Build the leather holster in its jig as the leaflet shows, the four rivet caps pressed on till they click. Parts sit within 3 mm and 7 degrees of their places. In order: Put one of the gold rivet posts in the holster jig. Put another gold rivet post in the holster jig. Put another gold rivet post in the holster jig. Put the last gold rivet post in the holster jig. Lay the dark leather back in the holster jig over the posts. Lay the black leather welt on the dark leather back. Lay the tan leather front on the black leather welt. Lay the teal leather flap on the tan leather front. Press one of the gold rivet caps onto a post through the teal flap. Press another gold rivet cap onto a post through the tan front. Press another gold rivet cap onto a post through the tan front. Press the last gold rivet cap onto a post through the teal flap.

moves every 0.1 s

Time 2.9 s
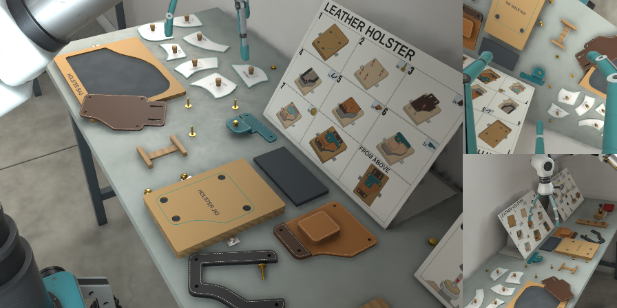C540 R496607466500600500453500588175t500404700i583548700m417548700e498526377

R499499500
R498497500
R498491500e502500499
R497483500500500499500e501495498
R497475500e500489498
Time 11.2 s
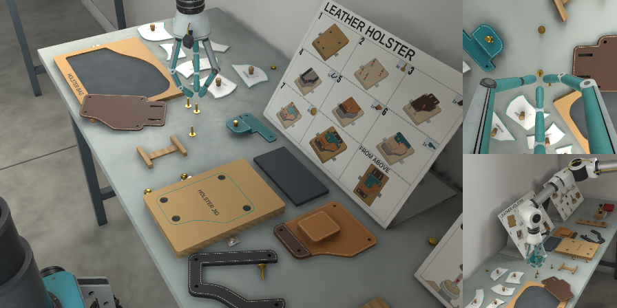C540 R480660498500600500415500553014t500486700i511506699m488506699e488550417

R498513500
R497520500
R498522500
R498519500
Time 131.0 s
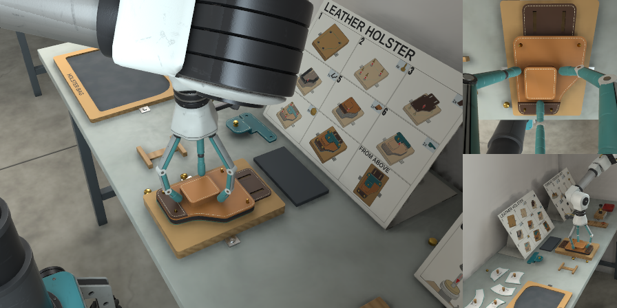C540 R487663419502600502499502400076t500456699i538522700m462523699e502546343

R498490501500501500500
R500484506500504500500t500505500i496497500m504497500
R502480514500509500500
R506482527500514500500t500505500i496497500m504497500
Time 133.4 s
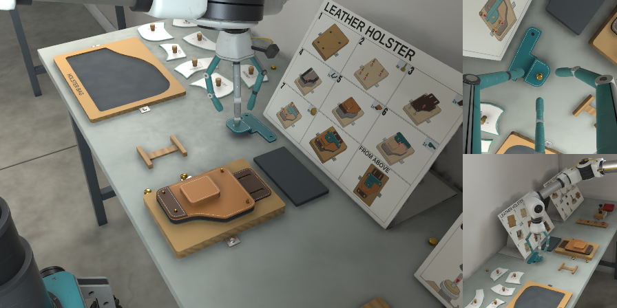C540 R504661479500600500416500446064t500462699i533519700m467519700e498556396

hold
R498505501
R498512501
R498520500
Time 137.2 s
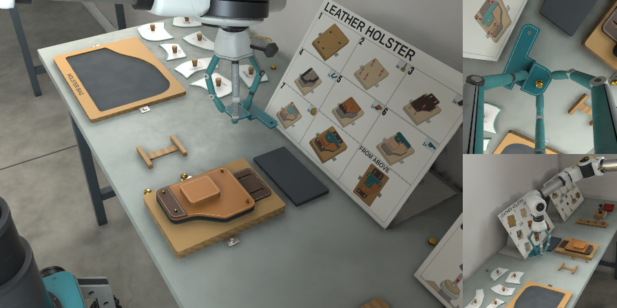C540 R502658475500600500416500446045t500470699i524515699m476514699e499553392

R486485446499503501500
R484491440499503501500
R484495438499503501500
R484497438499502501500i491490497
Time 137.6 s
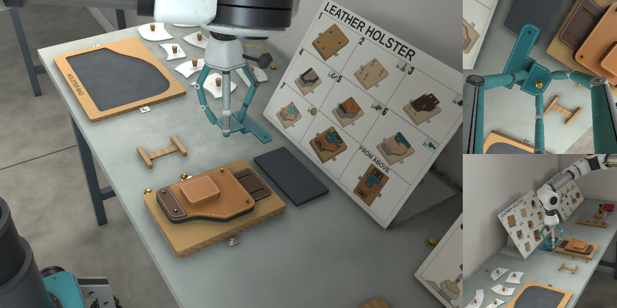C540 R498655456499600500414499449045t500469699i524514699m475513699e504548374

R484499439499502502500
R484499440499503502500
R484500441
R486501449498502501500e495495455
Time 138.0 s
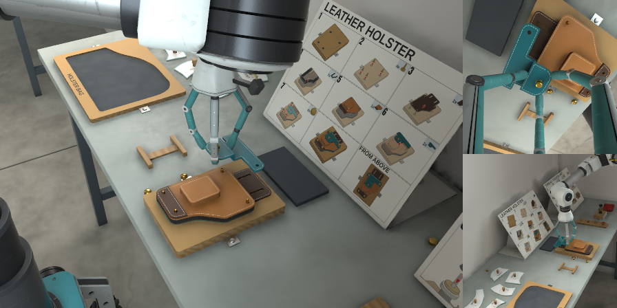C540 R493655435498600499412498452045t500469699i525514699m475513699e504547354

R488501458498502501500e495494465
R491502471
R493502480
R495502489
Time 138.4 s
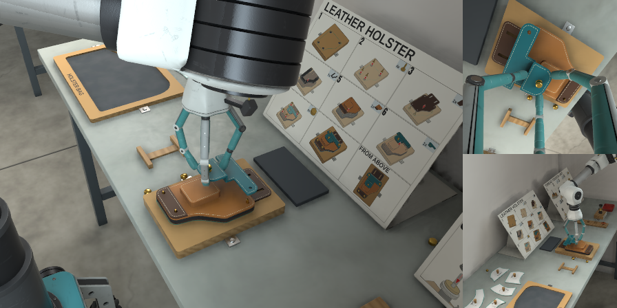C540 R490656422497600498412497453045t500469699i525514699m475513699e502545344

R497502494
R498502497
hold
hold
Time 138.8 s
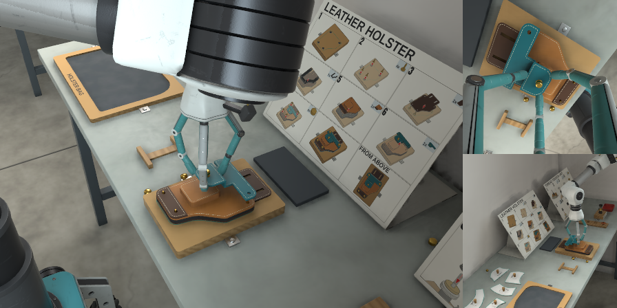C540 R489657421497600498412496454045t500469699i525514699m475513699e502545343

hold
R498503501
R497507501501500500500
R497510501
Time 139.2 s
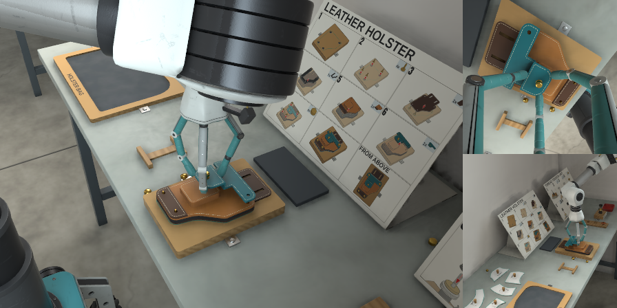C540 R489658421497600498412496453045t500469699i525514699m475513699e502546343

R498509500
R498507500i492490497m507493498
R498505500
hold
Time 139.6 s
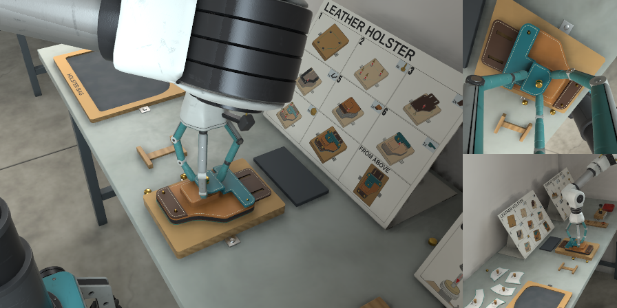C540 R489661421497600499412496453045t500469699i525514699m475513699e502548343

hold
Rt500508498i494493498m505494498
Rt500503500i498498500m502498500
Rt500499500i501500500m499500500
Rt500499500i501501500m499501500
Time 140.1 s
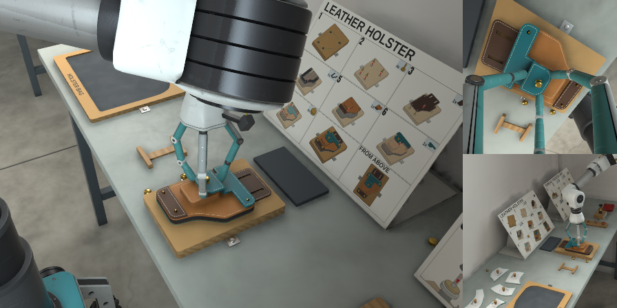C540 R489661421497600499412496454047t500467700i525514699m475513699e502548343

Rt500499500i502501500m498501500
Rt500499500i503501500m497502500
Rt500496500i507504501m493504501
Rt500495500i508505501m492505501
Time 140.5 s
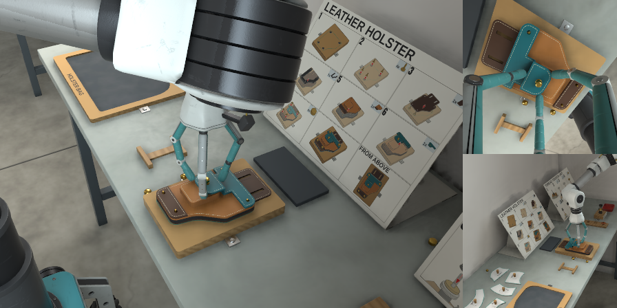C540 R489661421497600499412496454052t500465700i527515699m472515699e502548343

Rt500497500i507505501m493505501
Rt500501500i506504501m499502500
Rt500501500i505503501m501500500
R499499501i499500500
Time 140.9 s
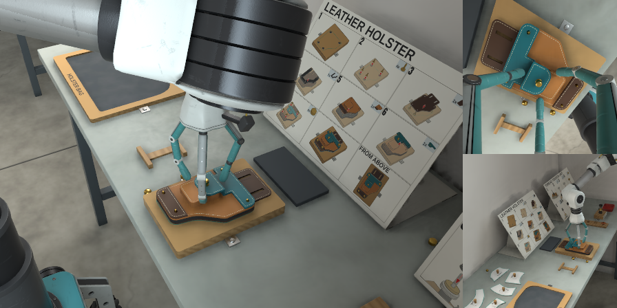C540 R489661420497600499412496453064t500463700i535520700m467519700e502548343

Ri497499500
hold
hold
R499494500
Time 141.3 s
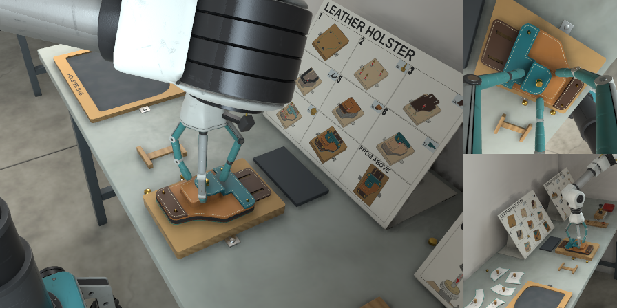C540 R489661421497600499412496454062t500463700i533519700m468519700e502548343

R498489502
R495486507499503498500
R489488515498505497500t500503500i497498500m503498500
R480493527496509495500t500508500i492495500m508495500
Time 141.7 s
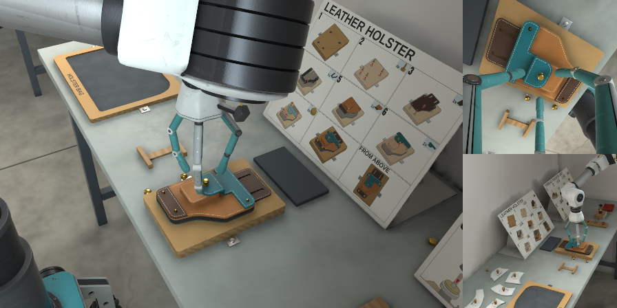C540 R487657423499600497410498457058t500465700i531518700m469518700e502547345

R473498537495511493500t500512500i489493500m511494500
R469503542495513492500t500512500i489493500m511494500e504508565
R470508541496513492500t500512500i490494500m511494500e500510565
R476512531497511493500t500504499i494497498m506497498
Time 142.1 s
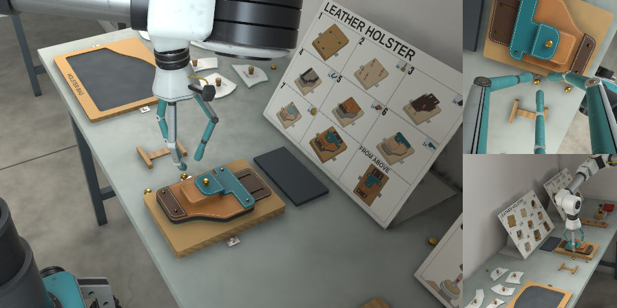C540 R478659436507599491405504470027t500480700i517510700m483510700e504549366

R484515520498508494500t500501500i498499500m502499500
R492513509498505496500t500501500i498499500m502499500
R497510503499503497500t500506499i493496499m507496499
R499506501t500501500i499499500m501499500
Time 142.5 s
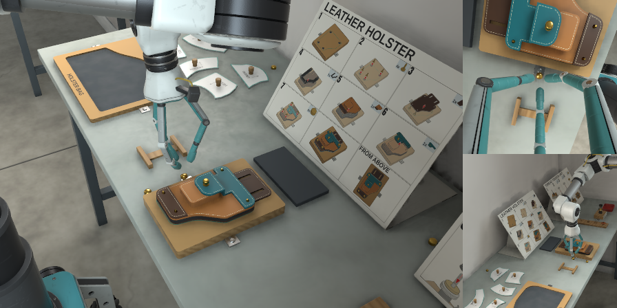C540 R476664440511599489403508476017t500484699i512507699m488507699e503552376

Rt500502500i498499499m502498499
Rt500499501i503502501m497501501
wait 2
R499505500m499501500
R500512499
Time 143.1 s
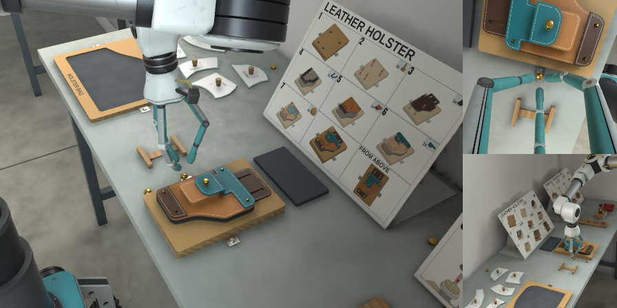C540 R476664440511599489403508476021t500483700i514508700m486508700e503553376

R500518498
R501520498
R500516498
R500511499500500500500
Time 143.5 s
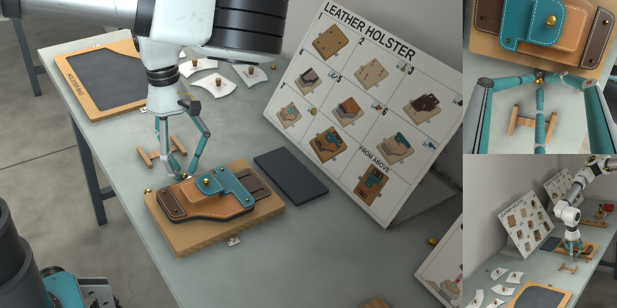C540 R476671439511599489403508476021t500483700i514508700m485509699e502557377

hold
R499502500
hold
Rt500505500i496497500m503498501
hold
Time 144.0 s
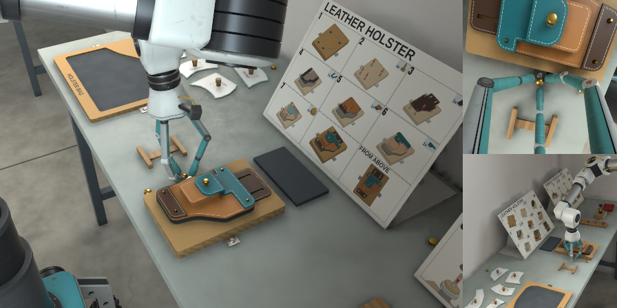C540 R476672439511599489403508477019t500484700i514508700m486508699e502558376

Rt500505500i495497500m503498501
Rt500505500i496498500m504498500
Rt500504499i496498499m504498499
hold
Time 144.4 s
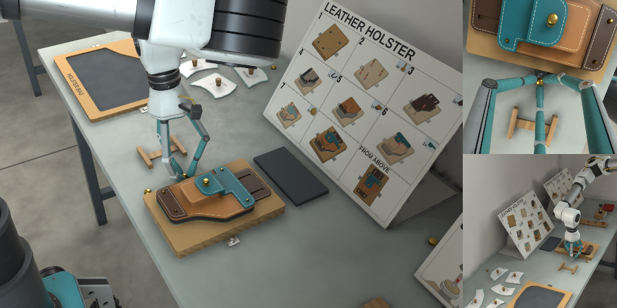C540 R477672439511599489403508477012t500487700i511506700m490506700e502558376

R497501501t500505498i495497498m504497498
R495501503
R493501506
R490500509
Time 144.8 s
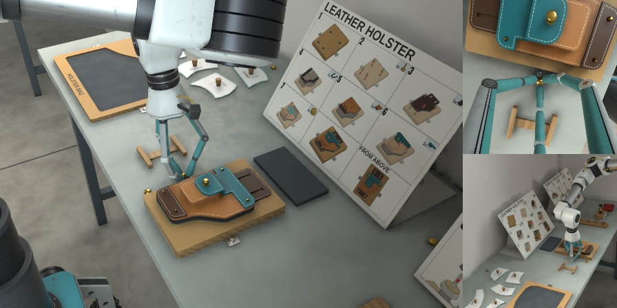C540 R476672440511599489403508477011t500488700i511505700m490506699e501558377

R490500510
R490500509
R493500507
hold
